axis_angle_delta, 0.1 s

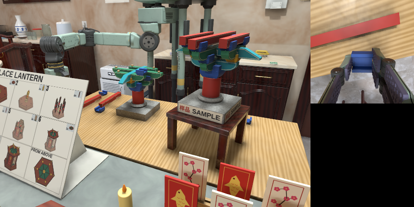R 767 -8 61, 0 0 -100, 99 12 0, 33. Base. Camera 1069 962 421, -62 -68 -39, -73 68 -2

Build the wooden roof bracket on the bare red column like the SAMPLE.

position: -0.7 0.5 4.1; rotation: 0.00 0.00 -1.00 8.5; gripper: 2.4
